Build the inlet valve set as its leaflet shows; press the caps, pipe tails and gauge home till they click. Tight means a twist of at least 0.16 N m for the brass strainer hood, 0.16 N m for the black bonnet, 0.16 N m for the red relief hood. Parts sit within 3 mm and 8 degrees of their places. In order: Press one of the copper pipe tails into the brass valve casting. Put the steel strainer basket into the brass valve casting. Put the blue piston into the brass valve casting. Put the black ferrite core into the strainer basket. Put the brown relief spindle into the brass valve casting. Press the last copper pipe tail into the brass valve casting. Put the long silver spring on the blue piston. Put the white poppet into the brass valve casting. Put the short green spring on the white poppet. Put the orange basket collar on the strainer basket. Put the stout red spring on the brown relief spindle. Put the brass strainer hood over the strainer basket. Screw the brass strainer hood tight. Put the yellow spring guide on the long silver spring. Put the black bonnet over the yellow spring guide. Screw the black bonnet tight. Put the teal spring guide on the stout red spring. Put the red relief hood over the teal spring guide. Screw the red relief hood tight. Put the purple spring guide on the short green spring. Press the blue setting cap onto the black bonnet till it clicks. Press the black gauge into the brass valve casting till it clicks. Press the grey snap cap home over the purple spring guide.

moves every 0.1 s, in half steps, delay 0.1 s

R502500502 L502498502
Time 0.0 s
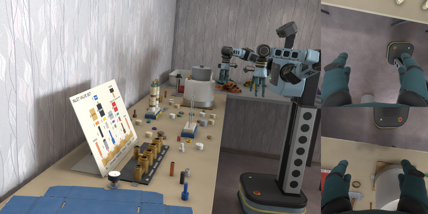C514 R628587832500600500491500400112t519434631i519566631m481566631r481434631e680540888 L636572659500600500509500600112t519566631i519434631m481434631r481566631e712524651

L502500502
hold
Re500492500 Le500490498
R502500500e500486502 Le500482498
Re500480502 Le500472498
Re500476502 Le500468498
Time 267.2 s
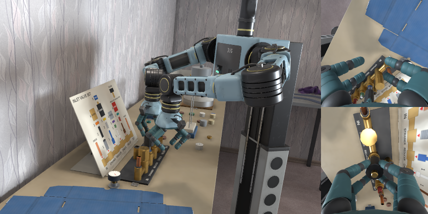C514 R495598537499600501408499540016t519485629i519516629m481515629r481485629e498545614 L511595491500600500409500458036t519526611i519474611m481474610r481526610e563526436

R500516502t498523489i502460472m502463475r502537475
R500514502i502460472m502463475r502537475
R500514502i502460472m502463475r502537476
R502514502i502460472m502463475r502537475
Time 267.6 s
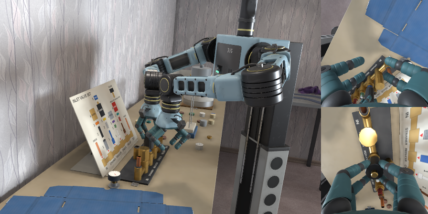C514 R495601537499600501408499540016t519484629i519516629m481515629r481485629e499546614 L511595491500600500409500458036t519526611i519474611m481474610r481526610e563526436

R502512502i502461472m502464475r502537475
R502512502i502461472m502464475r502537475
R502510502i502461473m502464476r502537476
R502510502i502461473m502464476r502537476
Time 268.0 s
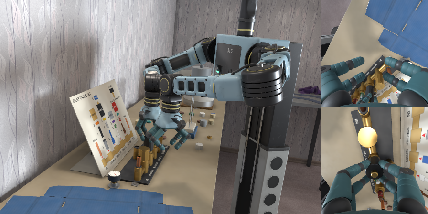C514 R495603537499600500408499540016t519484629i519516629m481515629r481485629e499547614 L511595491500600500409500458036t519526611i519474611m481474610r481526610e563526436

R502508502i502461473m502464476r502537476
R502506502i502461473m502464476r502537476
R502506502i502461473m502464476r502536476
Rt499523489i502461473m502464476r502536476
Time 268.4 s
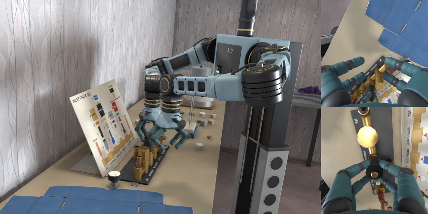C514 R495604537499600500408499540016t519484629i519516629m481515629r481485629e499547614 L511595491500600500409500458036t519526611i519474611m481474610r481526610e563526436

Ri502461473m502464476r502536476
Ri502461473m502464476r502537476
Ri502461473m502464476r502537476
Ri502461473m502464476r502537476
Ri502461473m502464476r502536476
R500502502498524500500i502461473m502464476r502536476
R500502502498566500500i502461473m502464476r502536476
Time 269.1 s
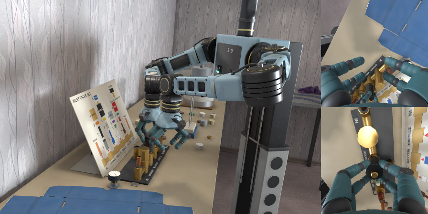C514 R495604537499600500409499542016t519484629i519516629m481515629r481485629e499547614 L511595491500600500409500458036t519526611i519474611m481474610r481526610e563526436

R500502502498604500500i502461473m502464476r502536476
R500502502498630500500i502461473m502464476r502537476
R500502502498640498500i502461473m502464476r502537476
R500502502498644500500i502461473m502464476r502537476
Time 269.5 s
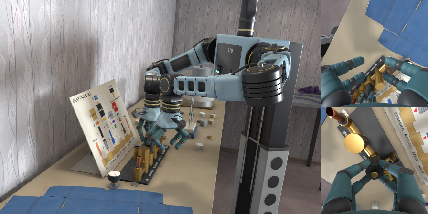C514 R495604537500600499449500586016t519484629i519516629m481515629r481485629e501551614 L511595491500600500409500458036t519526611i519474611m481474610r481526610e563526436

R500502502500646500500i502461473m502464476r502537476e520536496
R500502502500648500500i502461473m502464476r502537476
R500502502500648500500i502461473m502464476r502537476
R500502504500648500500i502461473m502464476r502536476
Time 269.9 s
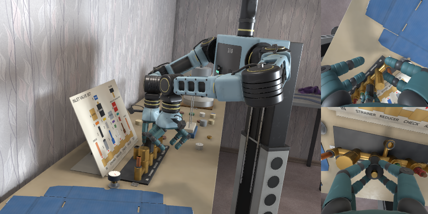C514 R495604537500600500524500597016t519484629i519516629m481515629r481485629e504556613 L511595491500600500409500458036t519526611i519474611m481474610r481526610e563526436

R500502504500646500500i502461473m502464476r502536476
R500502504500646500500i502461473m502464476r502536476e520524494
R500502504498646500500i502461473m502464476r502537476
R500502504498648500500i502461473m502464476r502537476e508510498
